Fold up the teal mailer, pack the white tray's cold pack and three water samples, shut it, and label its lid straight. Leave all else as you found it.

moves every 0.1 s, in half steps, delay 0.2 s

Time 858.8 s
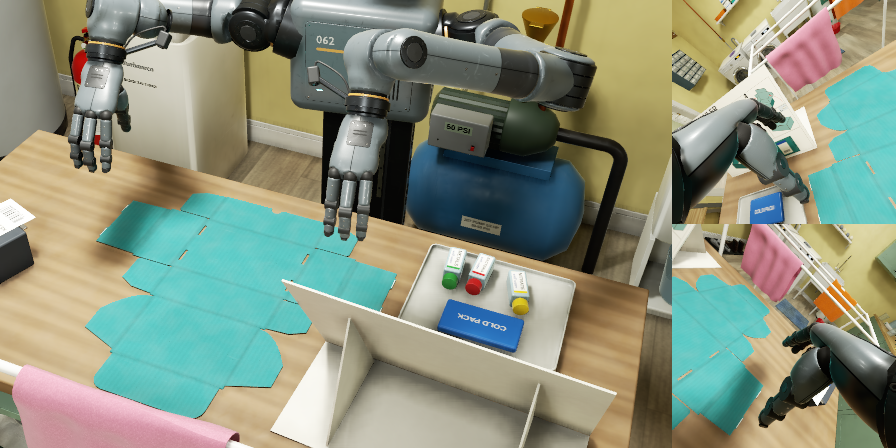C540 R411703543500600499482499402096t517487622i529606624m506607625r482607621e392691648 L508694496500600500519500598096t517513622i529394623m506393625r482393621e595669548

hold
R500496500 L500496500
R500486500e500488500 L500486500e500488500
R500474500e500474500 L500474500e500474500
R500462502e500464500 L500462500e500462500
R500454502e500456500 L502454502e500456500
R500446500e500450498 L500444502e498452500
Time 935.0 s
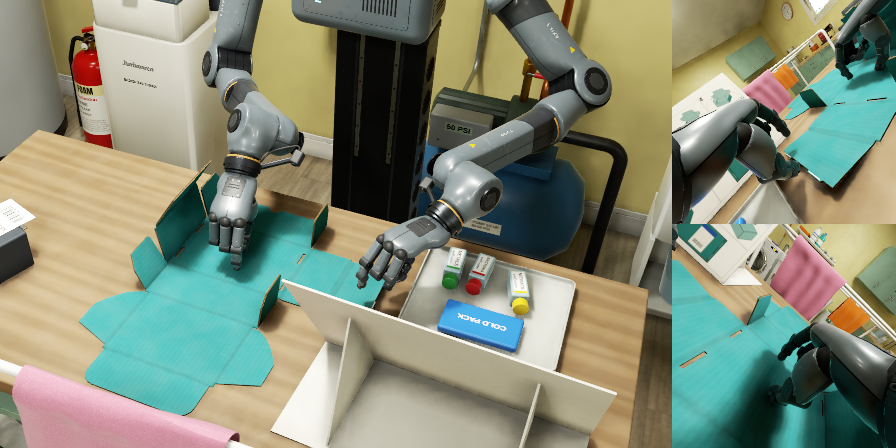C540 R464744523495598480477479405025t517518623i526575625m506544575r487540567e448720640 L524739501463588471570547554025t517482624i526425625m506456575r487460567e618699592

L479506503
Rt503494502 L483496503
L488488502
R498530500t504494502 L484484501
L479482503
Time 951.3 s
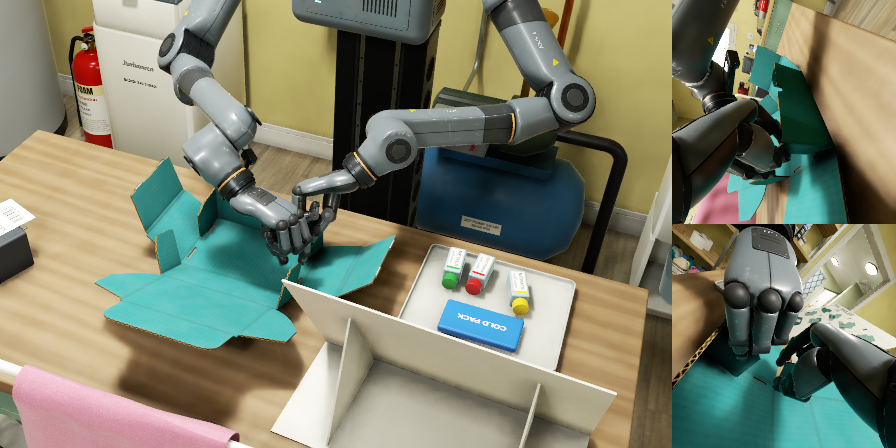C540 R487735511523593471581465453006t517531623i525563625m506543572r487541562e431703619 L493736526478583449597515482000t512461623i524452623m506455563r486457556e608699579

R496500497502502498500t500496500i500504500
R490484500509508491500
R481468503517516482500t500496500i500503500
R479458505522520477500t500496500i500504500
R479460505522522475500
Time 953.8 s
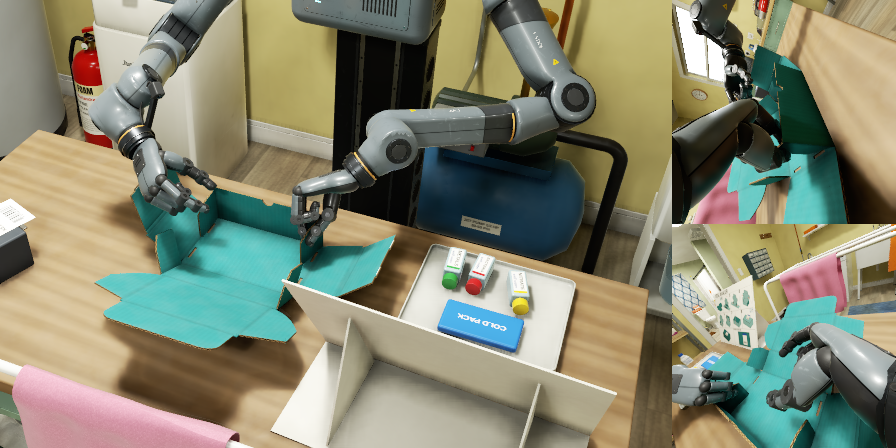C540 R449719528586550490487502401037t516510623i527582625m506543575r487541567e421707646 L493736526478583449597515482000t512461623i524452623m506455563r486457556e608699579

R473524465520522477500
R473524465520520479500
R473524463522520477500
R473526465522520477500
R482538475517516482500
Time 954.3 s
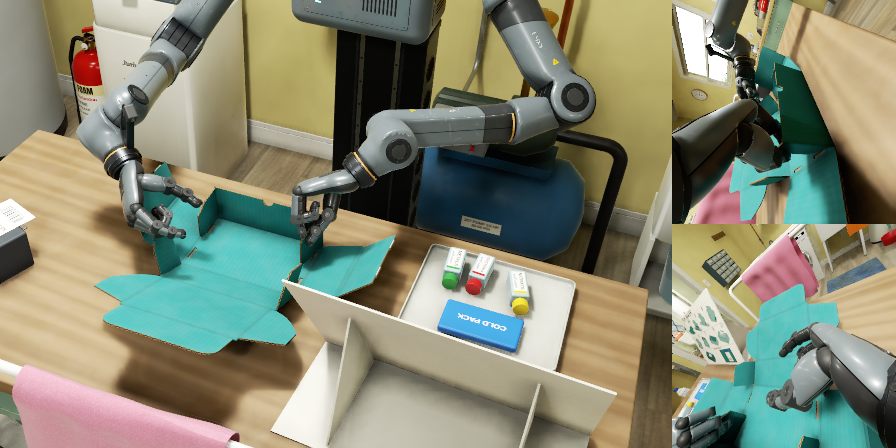C540 R442724520592534480471525408037t516510623i527582625m506543575r487541566e423708641 L493736526478583449597515482000t512461623i524452623m506455563r486457556e608699579

R488544484510512489500r500499500
R493532491505506495500
hold
hold
hold
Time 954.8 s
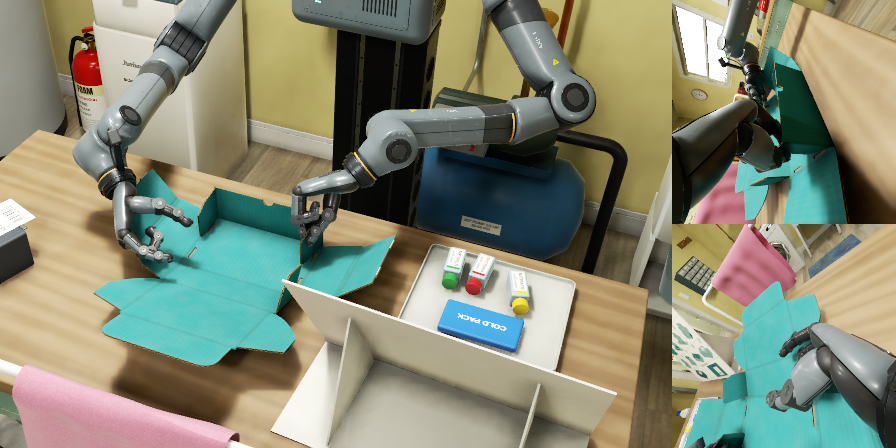C540 R438731515593525473465539415037t516509623i527582625m506543575r487540567e425708637 L493736526478583449597515482000t512461623i524452623m506455563r486457556e608699579

hold
hold
R499506494
R497508491
Rr500501500
hold
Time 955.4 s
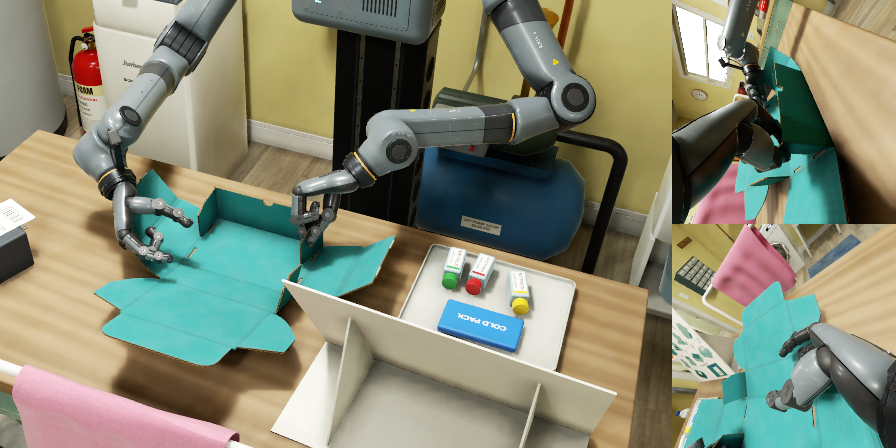C540 R438731515593525473465538415037t516509623i527582625m506543575r487540566e425708637 L493736526478583449597515482000t512461623i524452623m506455563r486457556e608699579

hold
R499482496
R499460496
R499450496
R497454495500500502500t501503500i500498500
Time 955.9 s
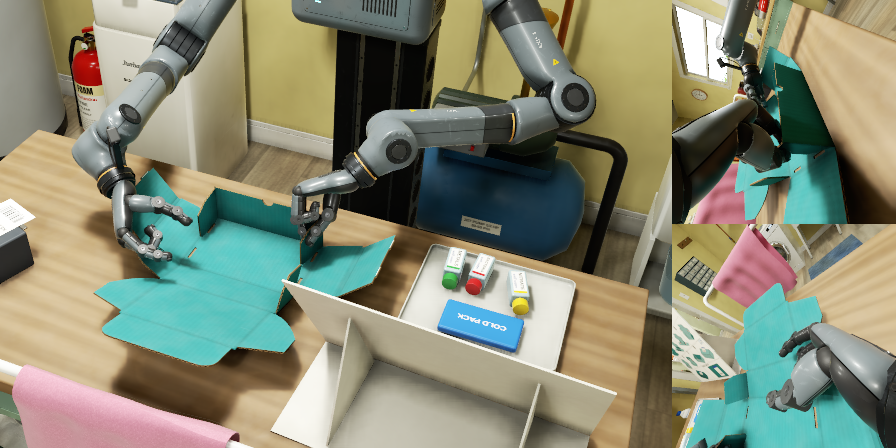C540 R438728515593525473465538415037t516509623i527582625m506543575r487541566e425708636 L493736526478583449597515482000t512461623i524452623m506455563r486457556e608699579

R489470494496496514500t501506500i500494500
R481486495492492525500t500502500i500498500
R479494495491490531500t500501500i500498500
R478496497491490531500t500508500i499492499m500500498r500500498
R478498497489488531500t500501500i500498500m500500501r500499500
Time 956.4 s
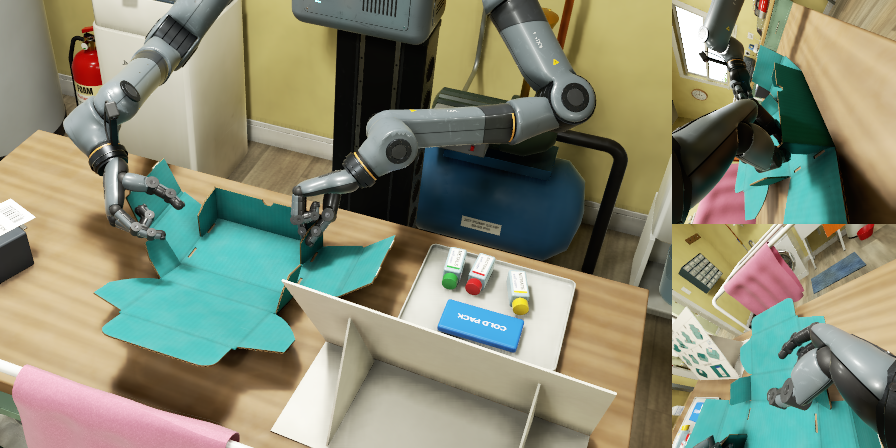C540 R435719515590536475464530412032t517513623i526579625m506543575r487541566e421705637 L493736526478583449597515482000t512461623i524452623m506455563r486457556e608699579

R479498495489488533500t500501500i500499500m500500501r500500501
R479498493491490533500t500510499i499490499m500500499r500500499
R479498493491490533500t500501500i500500501m500501500r500500501
R481500493489490531500t500506500i499495500r500500499
R481500493489490531500t500496501i501506501m500500501r500500501
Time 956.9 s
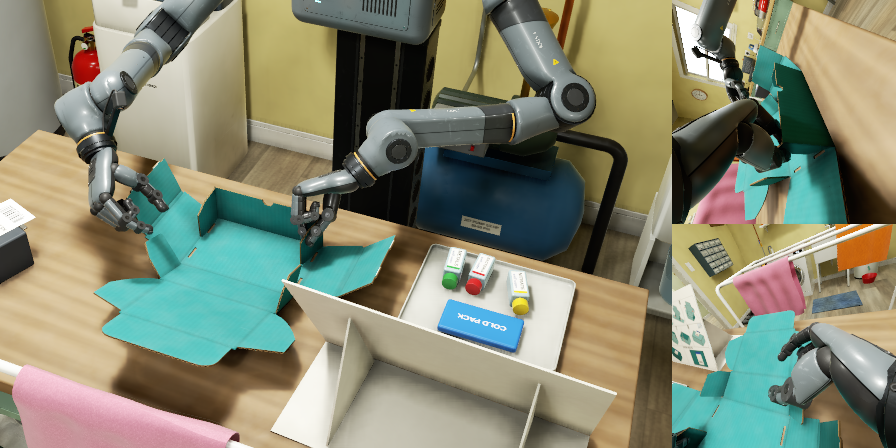C540 R429718515577560479467510406020t517520623i526570624m506543574r487540566e417701636 L493736526478583449597515482000t512461623i524452623m506455563r486457556e608699579

R481500493491490533500
R483502491491490533500
R483504493489490531500i500501500
R485506494489490531500
R488510496491490533500
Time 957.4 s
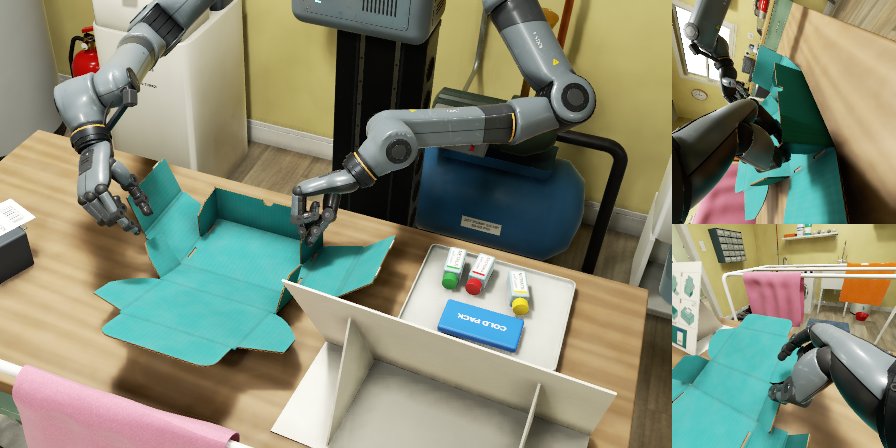C540 R424718514558579479476492403025t517518624i526575625m506544575r487540567e414698635 L493736526478583449597515482000t512461622i524452623m506455563r486457556e608699579

R490510496491490533500
R492514497491490531500
R492518497489490531500
R494520497489490531500
R494522499491490533500
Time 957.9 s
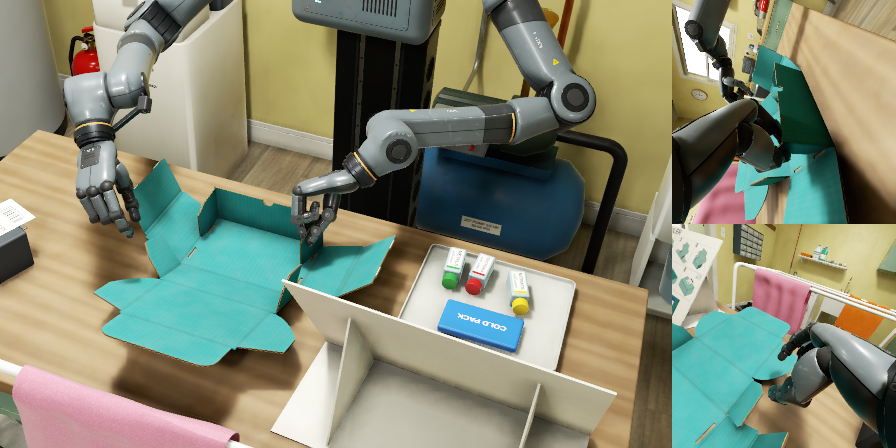C540 R421721514534590475490477403025t517517624i526575625m506544575r487540567e413697637 L493736526478583449597515482000t512461622i524452623m506455563r486457556e608699579

R494526499491490533500
R496532499489490531500
R498542498492492523500
R499550496495496517500
R499554496498498510500
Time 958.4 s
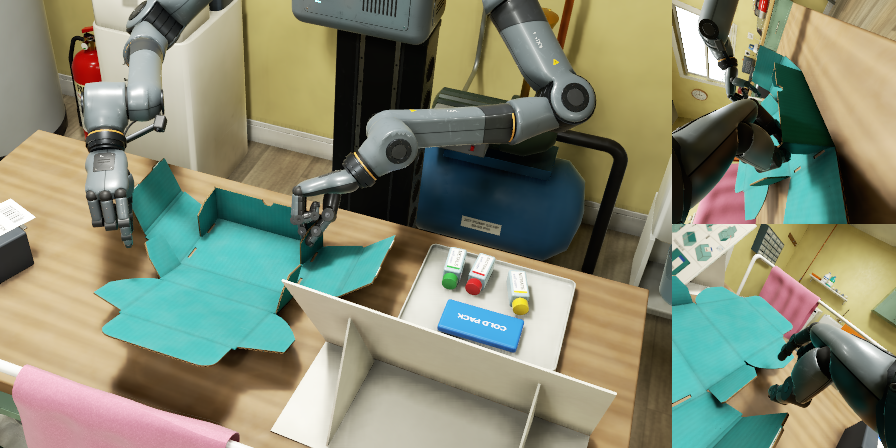C540 R419727514509594467508467406025t517517624i526575625m506544575r487540567e413698641 L493736526478583449597515482000t512461623i524452623m506455563r486457556e608699579

R501552496
R501534496
hold
hold
hold
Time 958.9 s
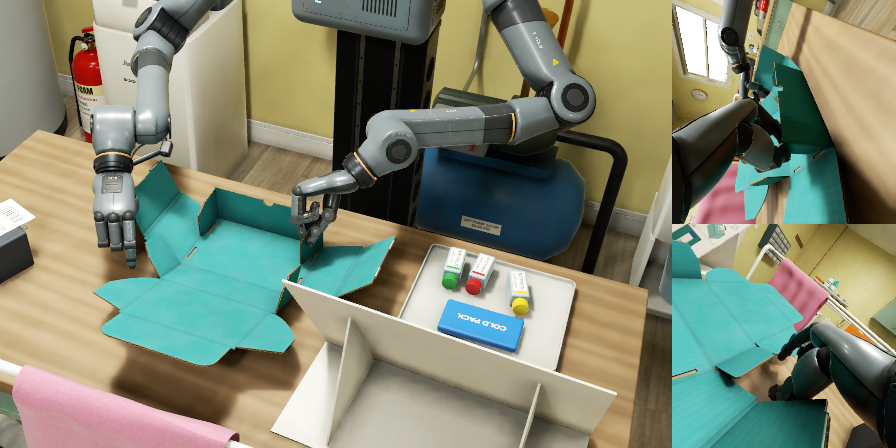C540 R418738514504594466511466407025t517518624i526575625m506544575r487540567e415701641 L493736526478583449597515482000t512461622i524452623m506455563r486457556e608699579

hold
R515500494
R533498493
R541496494t500499499
R539492494
R537486494
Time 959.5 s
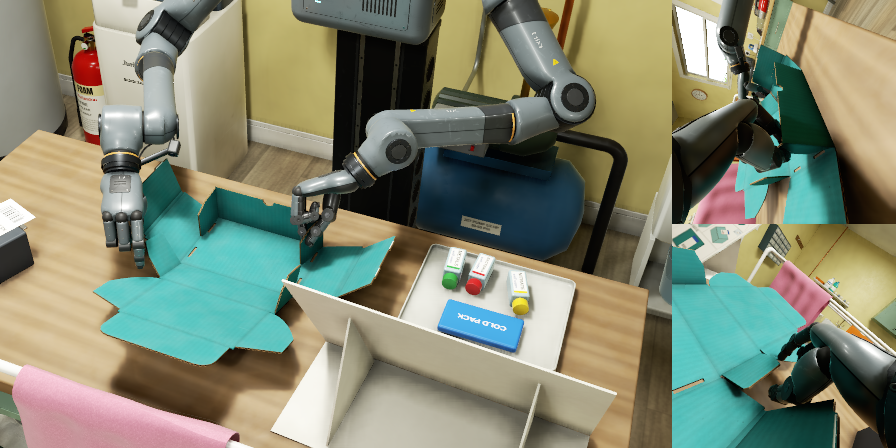C540 R423737514505594466511466407025t517518624i526575625m506544575r487540567e417702641 L493736526478583449597515482000t511461622i524452623m506455563r486457556e608699579

R536482492500502500500
R538482488500506500500t500500501
R543486485500512500500t500501501
R544492481502522500500
R542500476504528501500
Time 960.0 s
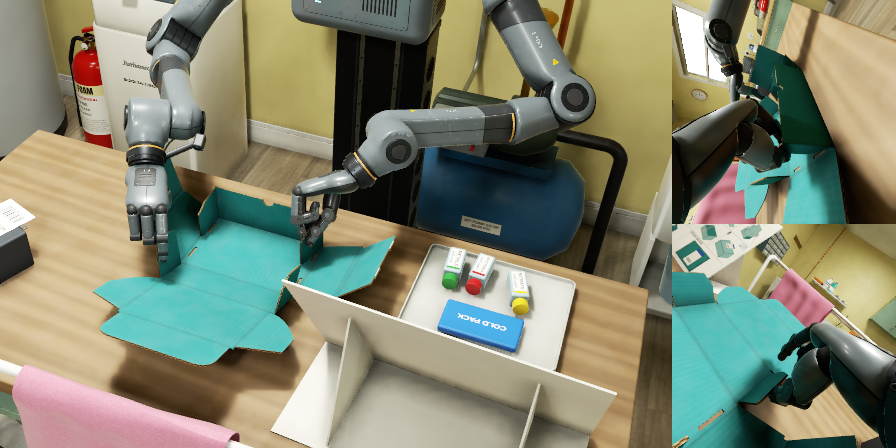C540 R434732512503594466508466406026t516516623i526575625m506544575r487540567e421706640 L493736526478583449597515482000t511461622i524452623m506455563r486457556e608699579

R537514469506528499500
R531526469510522500500
R521536471510514500500t501501500
R510536475508508499500
R503526484506504499500
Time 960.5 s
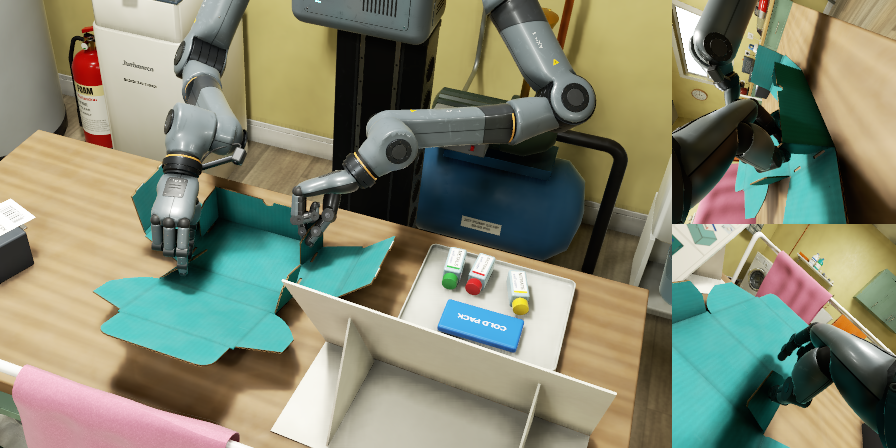C540 R444734506497596471487471405026t516517624i526575625m506544575r487540567e436712632 L493736526478583449597515482000t511461622i524452624m506455563r486457556e608699579

R501512492502502500500t501501499
R498506498
R498504498
hold
hold
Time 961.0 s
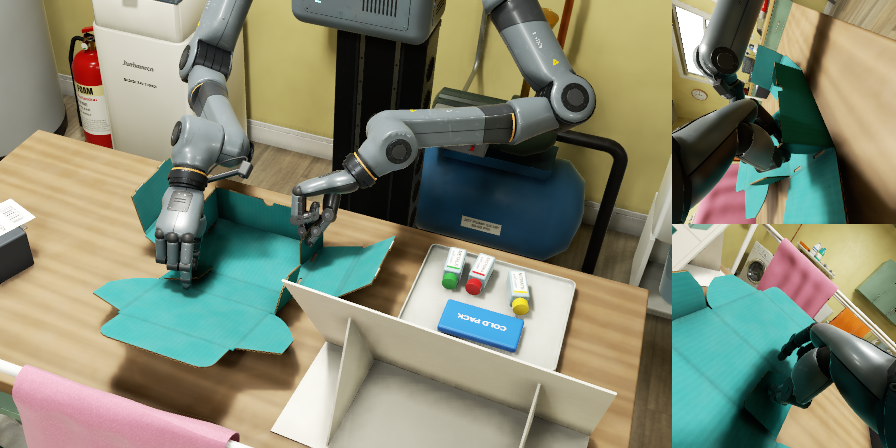C540 R444738505496596474484474405025t517518623i526575625m506544575r487540567e439712628 L493736526478583449597515482000t511461622i524452624m506455563r486457556e608699579

R495480503
R493456509
R492446513t500500501
R494446513
R492446513
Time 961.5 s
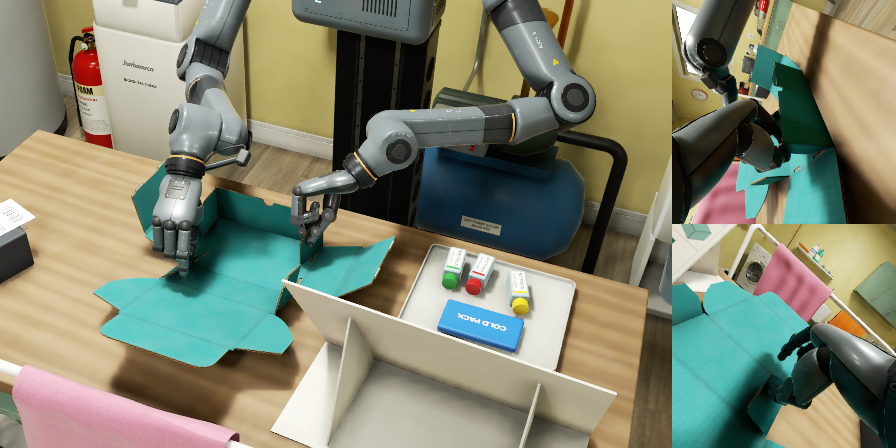C540 R444731506496596474484473405025t517518623i526575625m506544575r487540567e438712629 L493736526478583449597515482000t511461622i524452624m506455563r486457556e608699579

R492450511503500496500t499497500i500503500
R493470507503502484500
R491490505504506472500t500498500i500502500
R491502503505506466500t500496500i500503500
R492500501505506466500t500498500i500502500
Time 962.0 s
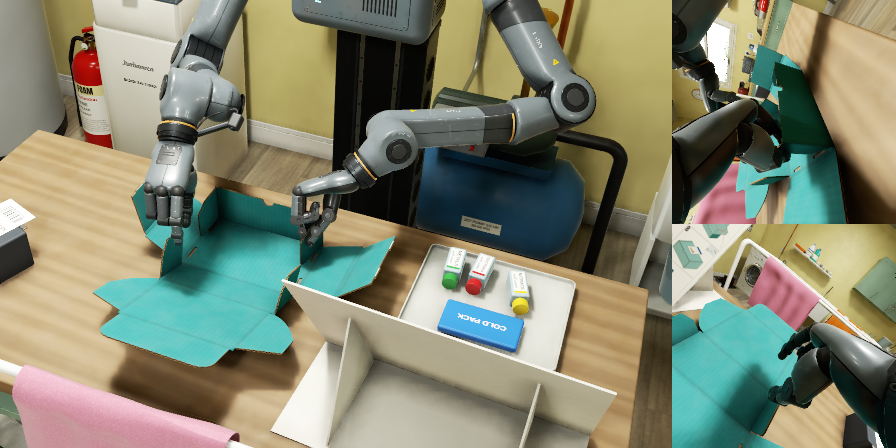C540 R442719511503597475481476405029t517515624i526577625m506544575r487540567e435710629 L493736526478583449597515482000t511461622i524452624m506455563r486457556e608699579

R491500503505508466500t500495500i500505500
R491500503505508466500e497500504
R490500500505506466500
R488498498505506466500
R490498496505506466500
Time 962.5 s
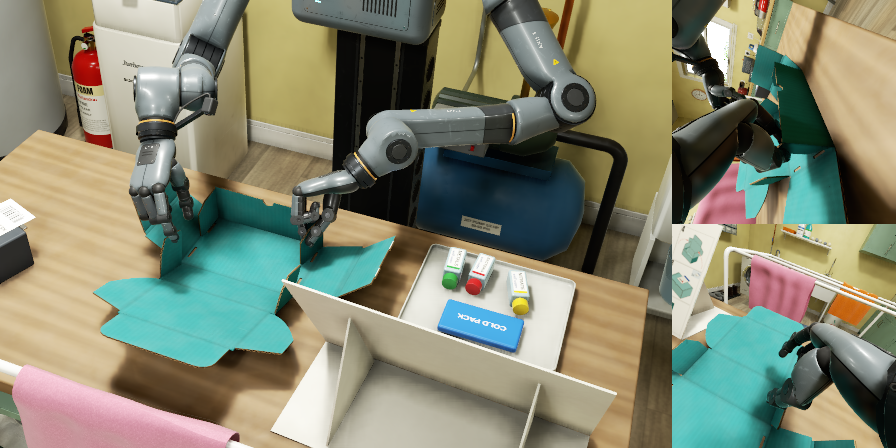C540 R441718512532592478469488406036t517511624i527582625m506544575r487540567e435711630 L493736526478583449597515482000t511461622i524452624m506455563r486457556e608699579

R490498496505508466500
R490498496503508466500
R492500497503506466500
R490502496506506464500
R490500496506508464500
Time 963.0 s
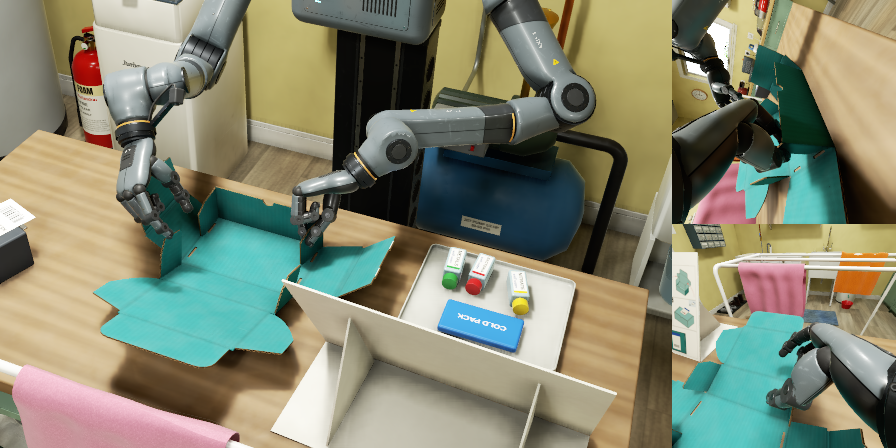C540 R440717513558578478462503408037t517510624i527583625m506544575r487540567e436711629 L493736526478583449597515482000t511461622i524452624m506455563r486457556e608699579

R490498496505508466500
R490500498505506466500
R490500496505506466500
R490500496505508466500
R490500496505508466500
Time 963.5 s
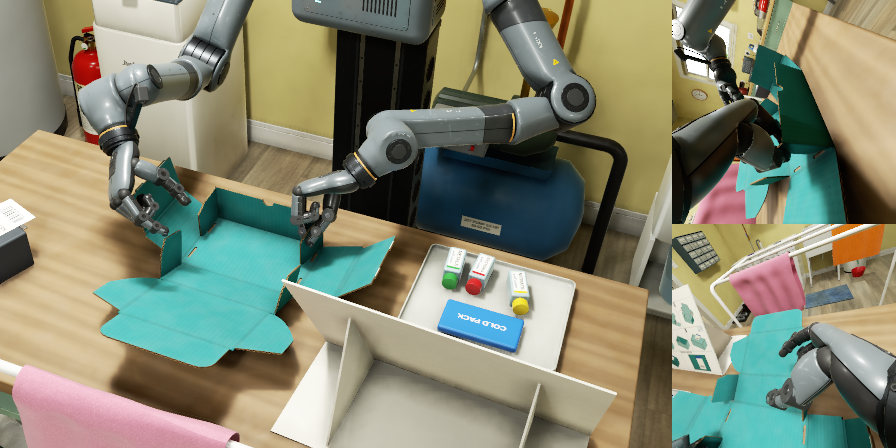C540 R438715513579556477460520411037t517510624i527583625m506544575r487540567e438712628 L493736526478583449597515482000t511461622i524452624m506455563r486457556e608699579

R490500498505506466500
R490500498503506466500
R492500497503506468500e499502504
R495502495503504480500
hold
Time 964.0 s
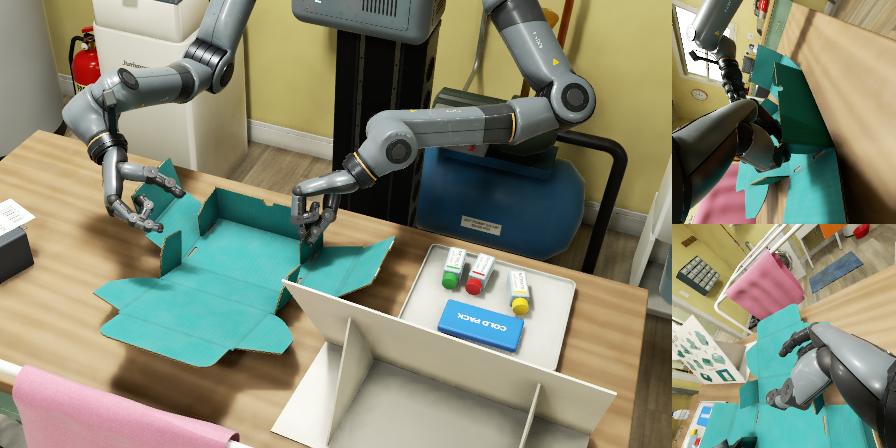C540 R436713513592530473463536414037t517510624i527583625m506544575r487540567e440712627 L493736526478583449597515482000t511461622i524452624m506455563r486457556e608699579

hold
hold
R496530499
R492558501
R496568497500502500500
R505566495e500504512
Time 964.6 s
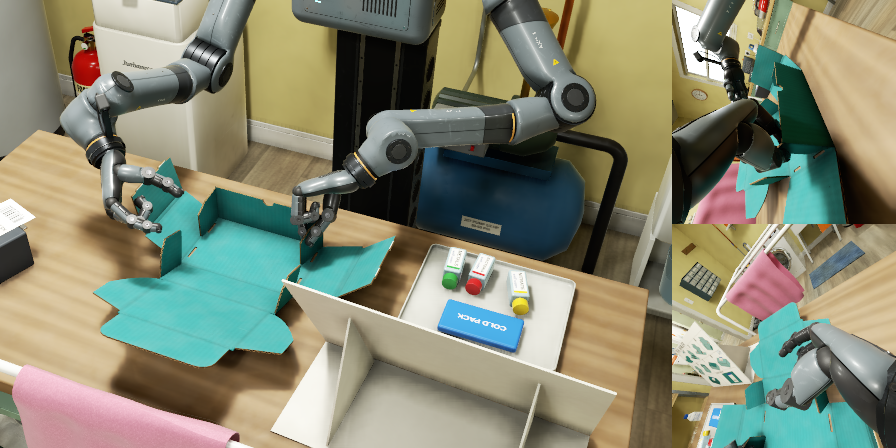C540 R436715513593525472464538415037t517510624i527583625m506544575r487540567e440712628 L493736526478583449597515482000t511461622i524452624m506455563r486457556e608699579

R511566496e491504517
R510562500
R504540499
hold
R499504496
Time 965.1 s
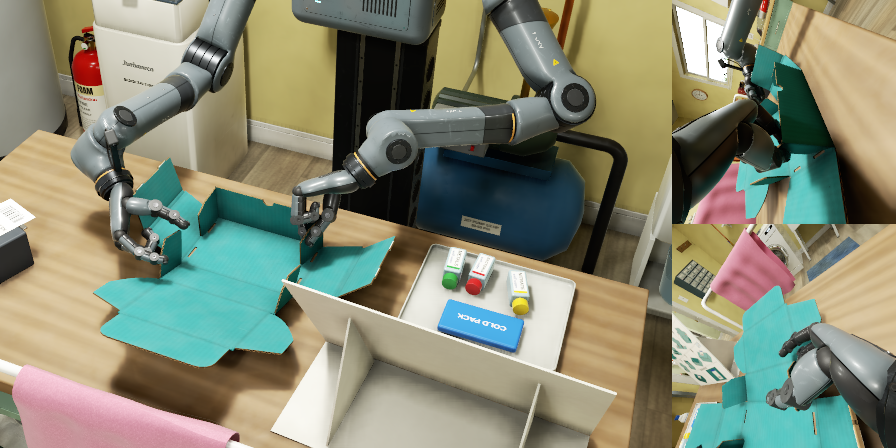C540 R437732514593525472464538415037t517510624i527583625m506544575r487540567e440714631 L493736526478583449597515482000t511461622i524452624m506455563r486457556e608699579

hold
R498500498
R494476499
R488450498498500502500
R492426499493500503500
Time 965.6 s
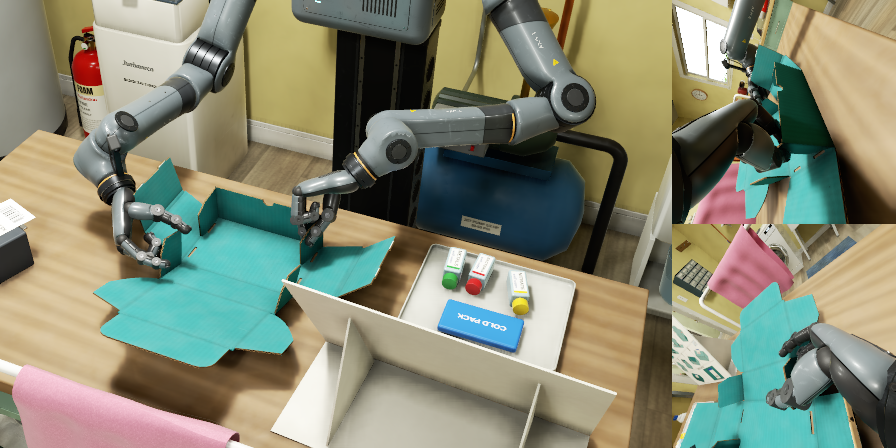C540 R437732514593525471464538415037t517510624i527583625m506544575r487540567e440714631 L493736526478583449597515482000t511461622i524452624m506455563r486457556e608699579

R502416502491500503500
R523432518491500503500
R545456536493500503500
R563480551494500501500
R564500557492500501500e529528573
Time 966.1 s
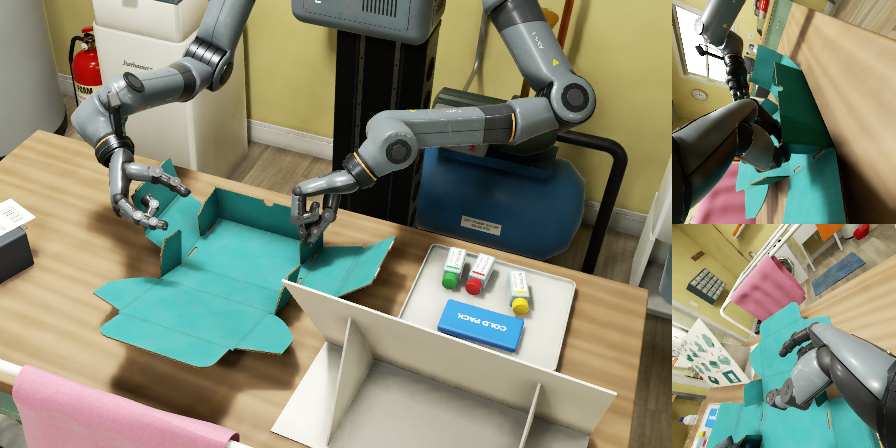C540 R439713518592526469462531413037t517510624i527583625m506544575r487540567e439715634 L493736526478583449597515482000t511461622i524452624m506455563r486457556e608699579

R548526552492498501500e512518577
R526546543494498501500e510512564
R495554532494498501500
R472550524494498501500
R452540521496500501500
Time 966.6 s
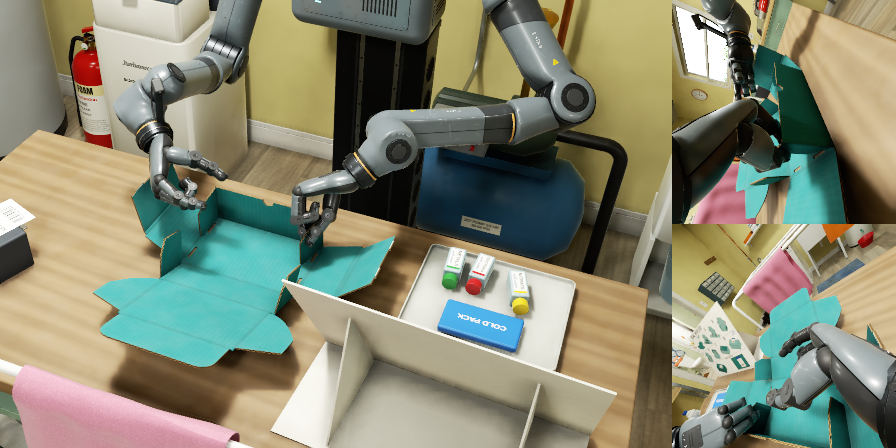C540 R452718532591526468461524411037t517510624i527583625m506544575r487540567e445721652 L493736526478583449597515482000t511461622i524452624m506455563r486457556e608699579

R446532520496500501500
R451534516496500501500
R460536512496500501500
R470538507
R479540503498500502500
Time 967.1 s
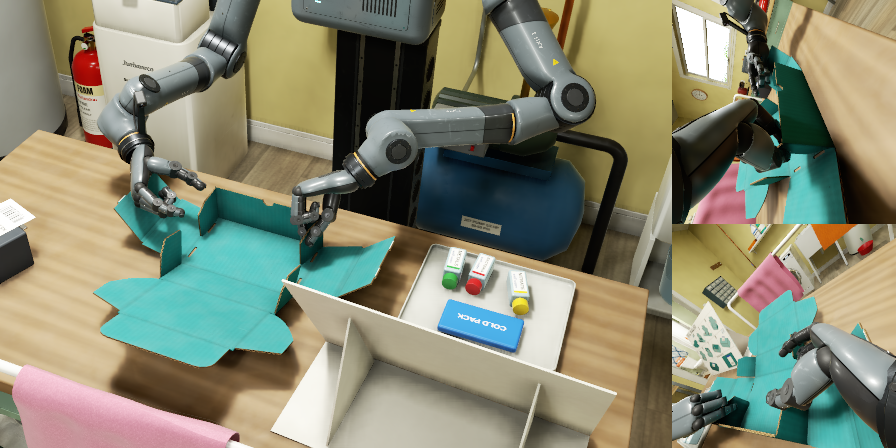C540 R440727538591525466461519410037t517510624i527583625m506544575r487540567e444721658 L493736526478583449597515482000t511461622i524452624m506455563r486457556e608699579

R486540500498500502500
R490536498498500502500
R496524497
R499506496502500498500
R504472486509500495500
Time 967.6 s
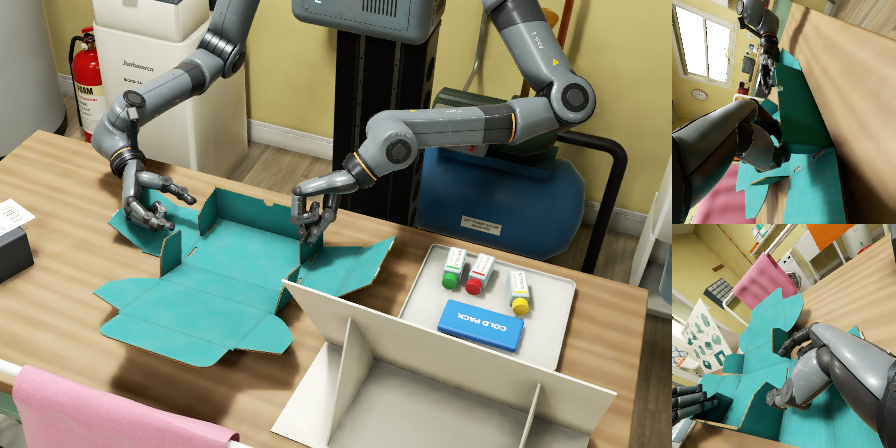C540 R435737539590526466461516409037t517510624i527583625m506544575r487540567e443721658 L493736526478583449597515482000t511461622i524452624m506455563r486457556e608699579

R506442473517500495500
R507438457521500493500
R505450442522500491500
R501464429521500493500
R494474422517500495500
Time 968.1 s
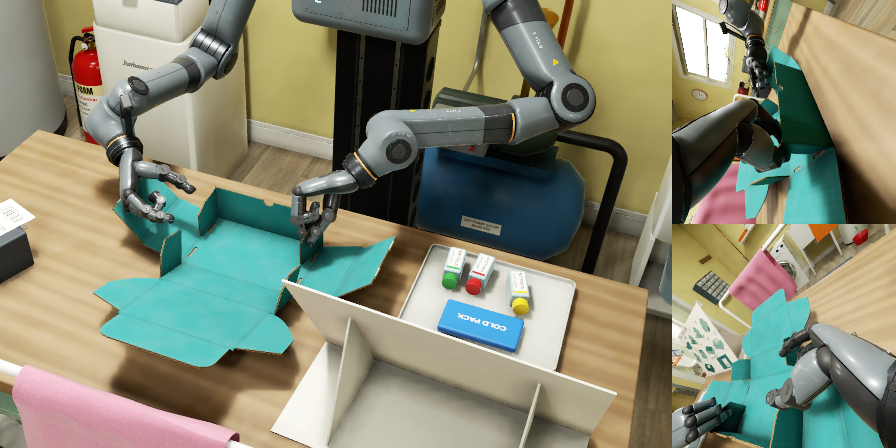C540 R437726533592525469462529412037t517510624i527583625m506544575r487540567e439719654 L493736526478583449597515482000t511461622i524452624m506455563r486457556e608699579

R489488419
R486498425
R489504452
R495504481
hold
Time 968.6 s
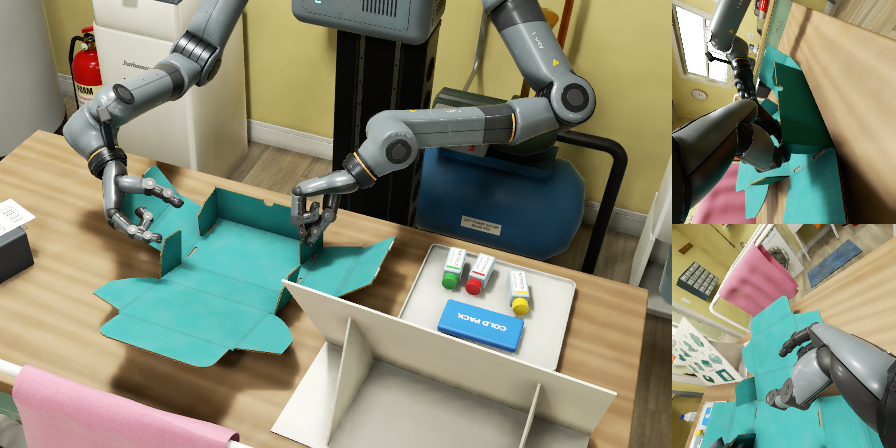C540 R435720514593525472464538415037t517510624i527583625m506544575r487540567e433712634 L493736526478583449597515482000t511461622i524452624m506455563r486457556e608699579

hold
R507528495
R515552492
R515562494
R508558499
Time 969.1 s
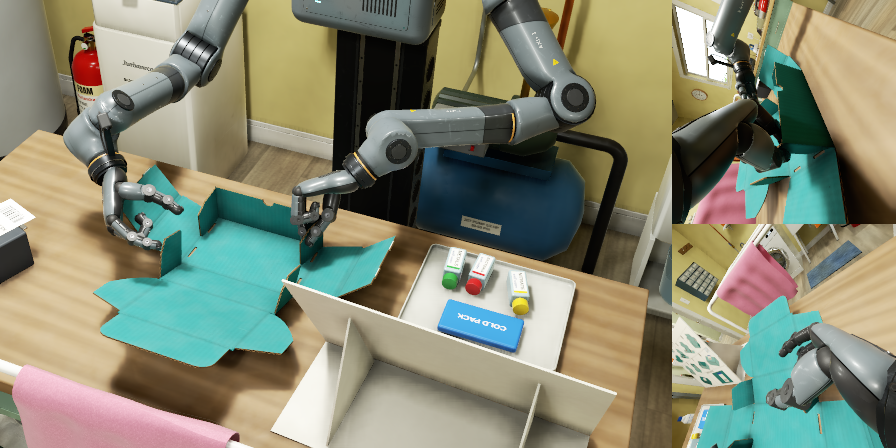C540 R436724514592525471463538415037t517510624i527583625m506544575r487540567e433711632 L493736526478583449597515482000t511461622i524452624m506455563r486457556e608699579

R504540501
hold
hold
hold
R501508506498500502500
R504510515496500501500
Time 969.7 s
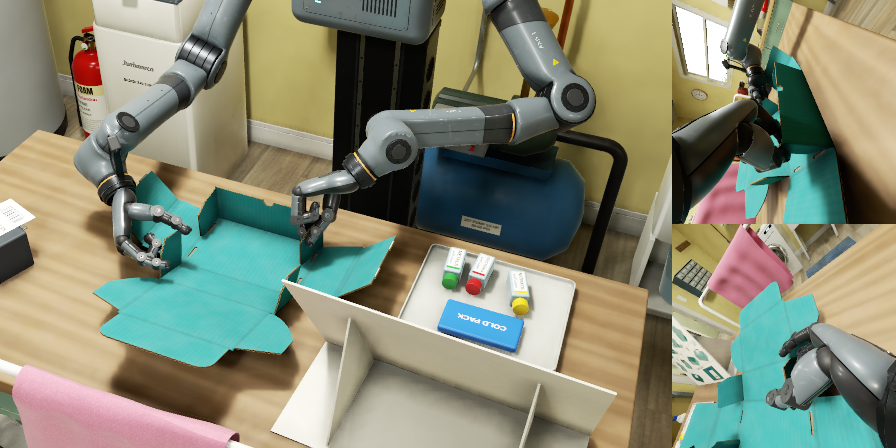C540 R437733514592525471463538415037t517510624i527583625m506544575r487540567e436713633 L493736526478583449597515482000t511461622i524452624m506455563r486457556e608699579

R507504519502502498500
R509492520511502496500
R512484524513500496500
R514484527511498496500
R514488529509498495500
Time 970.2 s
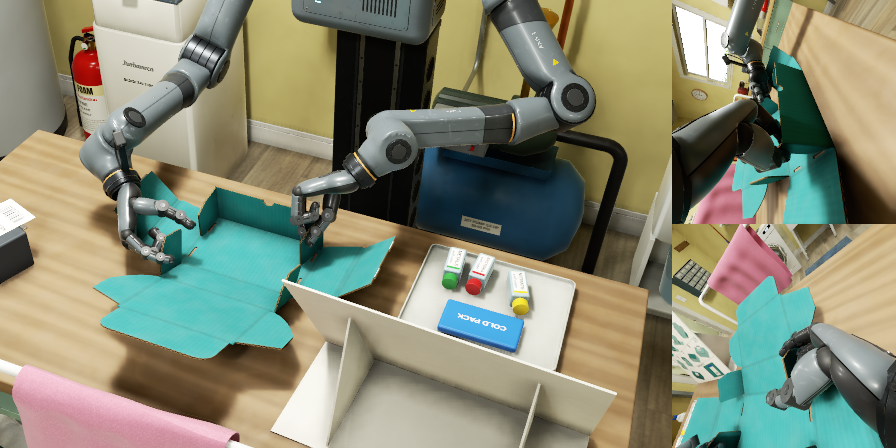C540 R439733518592525471463540416037t517510624i527584625m506544575r487540567e437715637 L493736526478583449597515482000t511461622i524452624m506455563r486457556e608699579

R515492531507500497500i500497500
R517496533507500497500
R517502535507498497500
R515506535507498497500i500497500
R515512535509500497500i500497500
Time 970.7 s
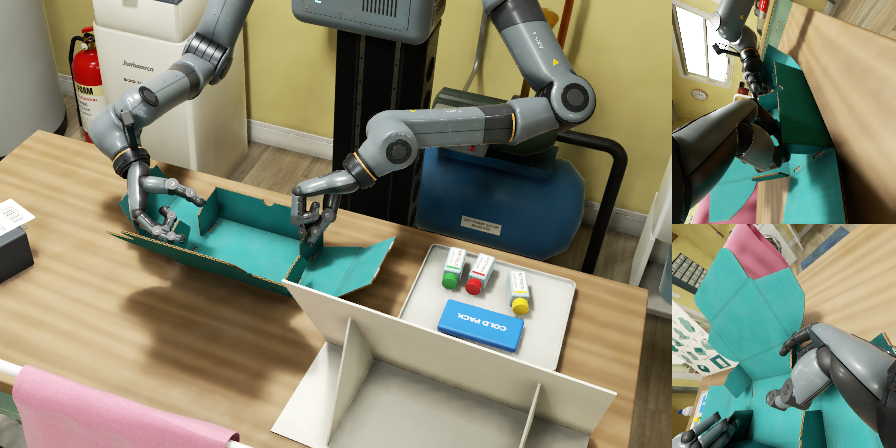C540 R443728527593525472464545418038t517510624i527584625m506544575r487540567e438717645 L493736526478583449597515482000t511461622i524452624m506455563r486457556e608699579

R515516533509500497500
R515520531507498497500
R509518518i500501500
Ri500503500
R498512498505500497500
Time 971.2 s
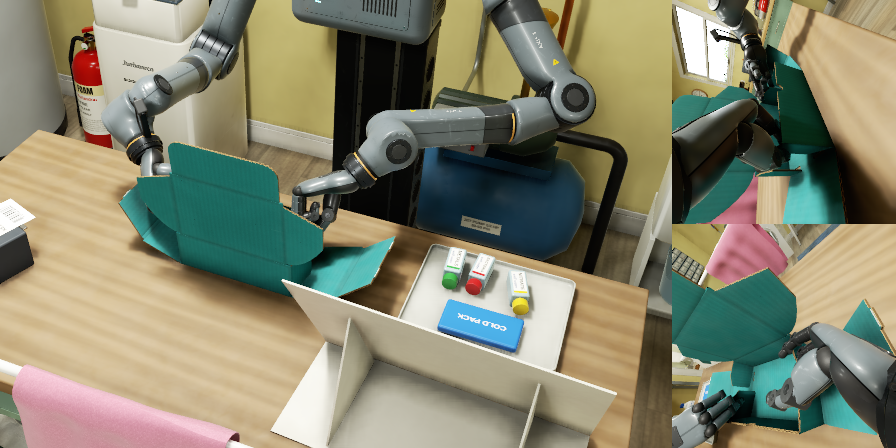C540 R447728536593525473464548420035t517510624i527579625m506544575r487540567e440719654 L493736526478583449597515482000t511461622i524452624m506455563r486457556e608699579

Ri500504500
R498514498502500498500
R498520498491500505500i500505500
R498526498476500508500
R498532498470500509500i500506500
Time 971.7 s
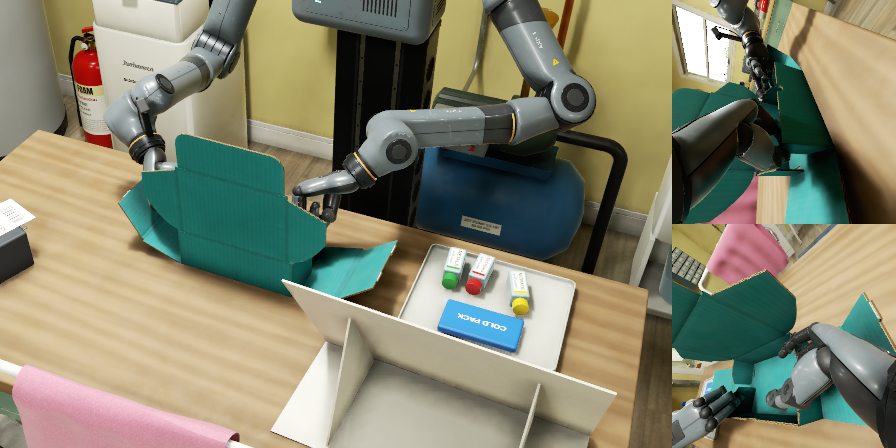C540 R448728537593524474465548419036t517510624i527580625m506544575r487540567e441719655 L493736526478583449597515482000t511461622i524452624m506455563r486457556e608699579

R498534498470500509500
R501538496470500509500i501507500
R503540494472500510500
R503534494485500504500
Ri501505499 L501524494502500498500
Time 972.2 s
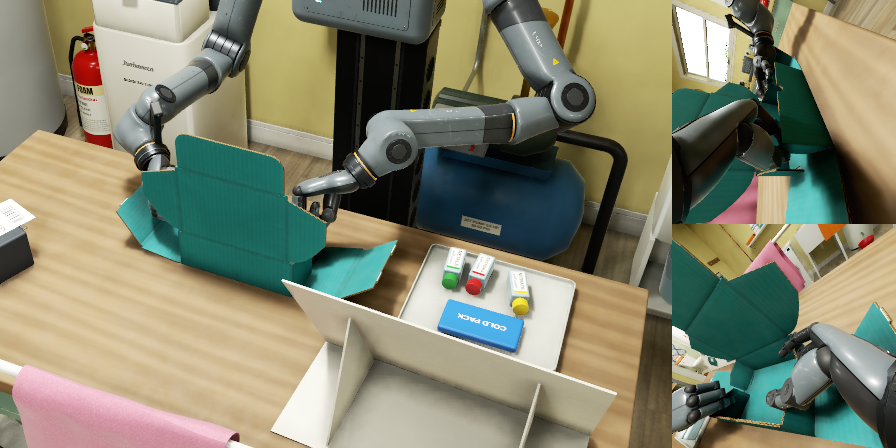C540 R448732537591526466461517409036t517510624i527581625m506544575r487540567e446721660 L493736526478583449597515482000t511461622i524452624m506455563r486457556e608699579

Ri500502499
Rt495506500i499495500m500500499r500500499
Rt496512499i499489500m500500497r500500497 L497506493502500500500
Rt496514498i499487499
R499526496m500500497r500500497
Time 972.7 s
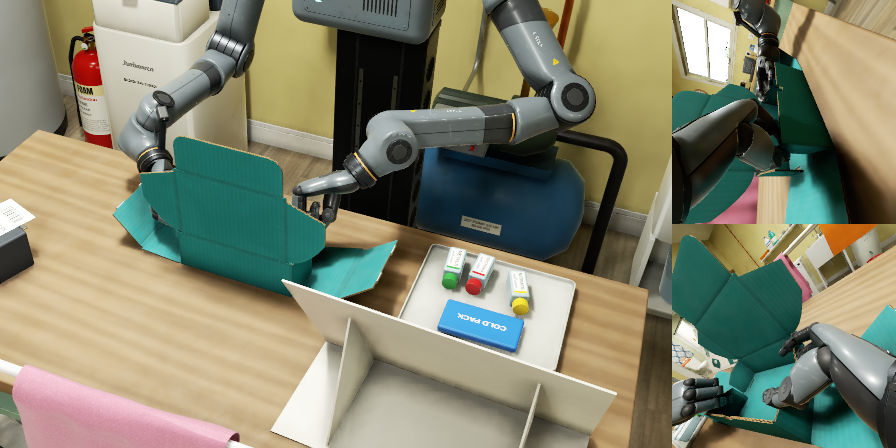C540 R448733537590525465461509408037t522510624i527582625m506544574r487540566e447722660 L493736526477583449597515482000t511461622i524452624m506455563r486457556e608699579

Rm500500497r500500497
Rt495503500m500500497r500500497
L497504495
Rm500500497r500500497
L497504495500500500500
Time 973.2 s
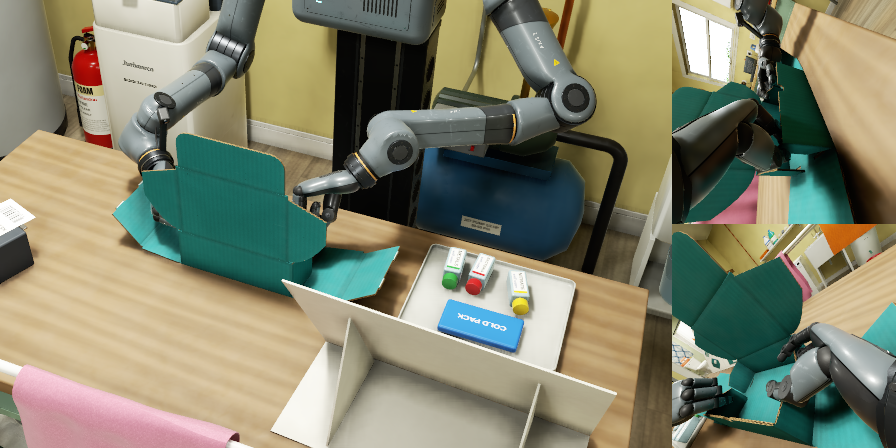C540 R449734536590526464461509408020t523521623i526571624m506544570r487540561e448722660 L493736526477583450597516482000t512461622i524452624m506455563r486457556e608699579

R496524501
Rm500500497r500501498
hold
hold
Rm500501498r500501499
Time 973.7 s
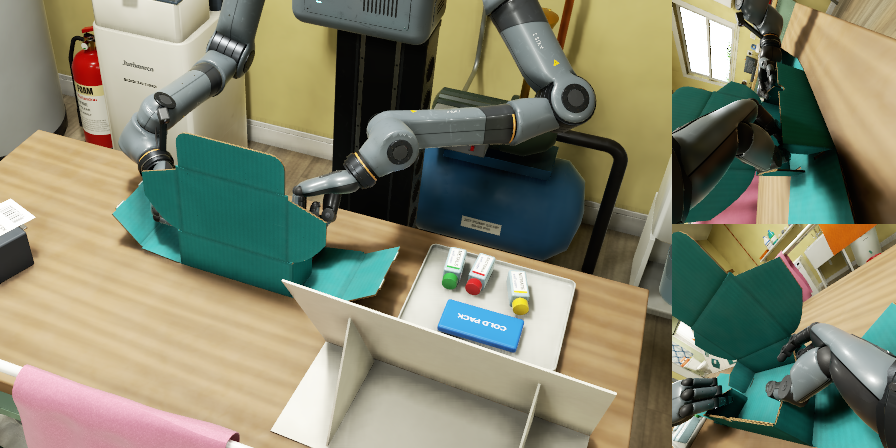C540 R449734536590526464461509408020t523521623i526571624m506544566r487541558e448722660 L493736526477583450597516482000t512461623i524452624m506455563r486457556e608699579

hold
Rt494500500i500501501r500501499 Lt505483494i499516492
Rt494497500i500504501 Lt501496499i500504499
Rt494495500i500506501m500500501 Lt500501500i500499500
Rt494494500i500506500m500499502r500500502 Lt500501500i500498500
Ri500506500m500499503r500499503 L496504497t500501499i500498499
Rt494494500m500499504r500499504 L496502497t501501500i500498500
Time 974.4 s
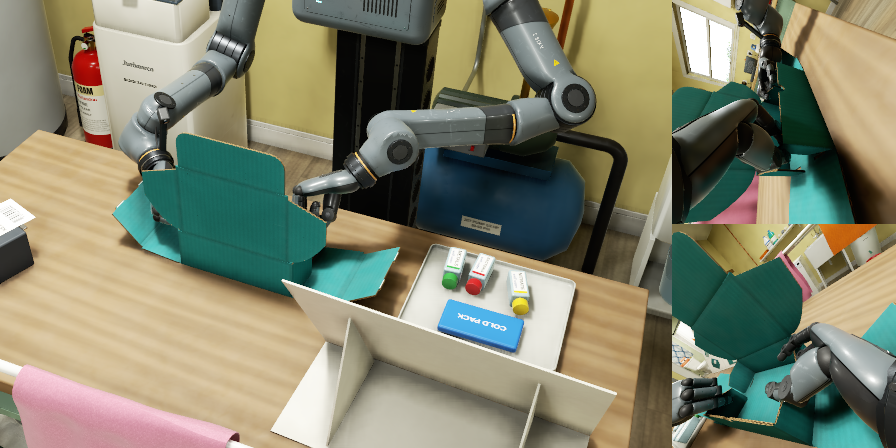C540 R449734536590526464461509408024t523519623i526574625m506545563r486543556e448722660 L493736526477583450597516482000t511463623i524451624m506455563r486457556e608699579

Ri500505500m500500504r500499504 Lt501501500i500498500
Ri500505500m500500504r500499504 Lt501501500
Rt495496500m500500504 Lt501503500i501495500m500500501r500500501
Rr500499502 Lt503503500i501494500m500501505r500501505
Rm500500503r500500502 Lt504503501i501494501m500500506r500503506
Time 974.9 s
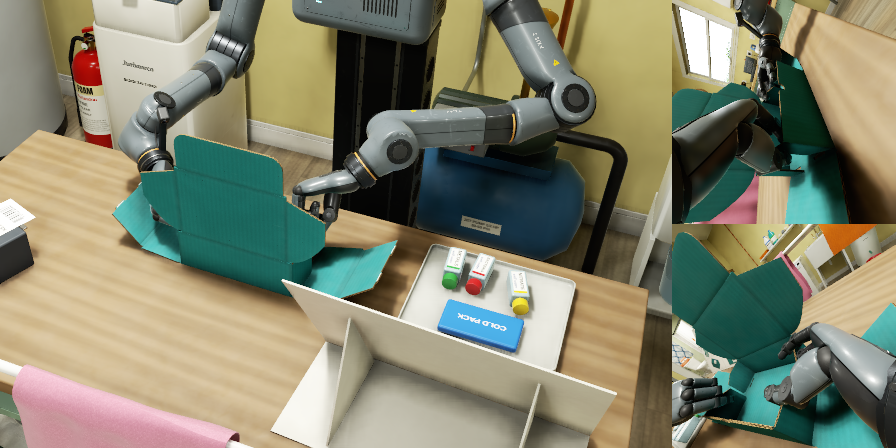C540 R449733537590526464461509408030t522514624i526577625m506544568r487541562e448722660 L493736526477583449597516482000t512465623i524448624m506455563r486457556e608699579

Ri500504500 L499504496i500496501m500500506r500502507
Lt502503501i500495501m500500506r500501505
R496526497 Lm500501505r500500504
L498494498502500498500t501503500i500495500
R495526495m500500501r500500501 L499466504501500494500t501504500i500496500m500500502
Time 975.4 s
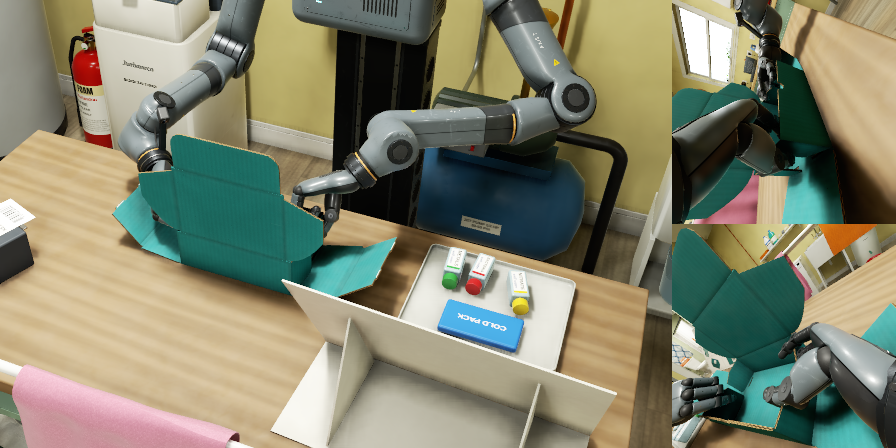C540 R449733537590526464461509408032t522512624i526578625m506543572r487541564e447722660 L493736526477583449597516482004t516469624i525441625m506456571r487459564e608699579

L501440506503498496500
L504432503506492501500t500505500i500496500
L507444497512488504500
Rm500501501 L507470491514486504500t500504500i500495500
L508492485514486504500
